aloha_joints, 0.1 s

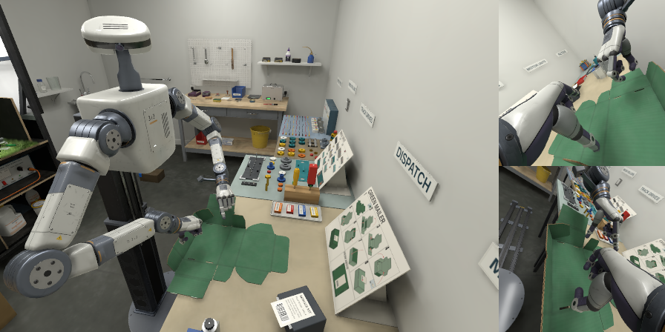R joints -1 55 -64 129 8 -33 18, 240 -84 89, 7 13 -99, 50 86 15, 24, tips 16 20 107, 16 74 108, 6 44 74, -10 40 65, -21 39 59. L joints 21 53 -76 113 -67 2 101, 338 38 118, 20 -49 -85, -31 79 -52, 72, tips 15 12 123, 16 -106 124, 6 -44 74, -10 -40 66, -21 -39 60. Torso joints 883. Base. Camera 592 -765 812, -15 87 -47, 98 17 1
[0.372, 0.925, -1.331, 1.981, -1.167, 0.033, 1.756, 0.75, 0.015, 0.012, 0.123, 0.016, -0.106, 0.124, 0.006, -0.044, 0.074, -0.010, -0.040, 0.066, -0.021, -0.039, 0.060, -0.011, 0.962, -1.124, 2.254, 0.134, -0.577, 0.319, 0.25, 0.016, 0.020, 0.107, 0.016, 0.074, 0.108, 0.006, 0.044, 0.074, -0.010, 0.040, 0.065, -0.021, 0.039, 0.059, 0.883, 0.000, 0.000, 0.000]

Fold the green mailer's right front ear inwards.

[0.672, 0.925, -1.738, 2.028, -1.020, -0.209, 1.729, 0.75, 0.016, 0.012, 0.123, 0.016, -0.105, 0.124, 0.006, -0.044, 0.075, -0.010, -0.040, 0.066, -0.021, -0.039, 0.059, -0.051, 1.065, -1.114, 2.253, 0.120, -0.383, 0.313, 0.30, 0.016, 0.017, 0.107, 0.016, 0.077, 0.108, 0.006, 0.044, 0.074, -0.010, 0.040, 0.066, -0.021, 0.039, 0.060, 0.883, 0.000, 0.000, 0.000]
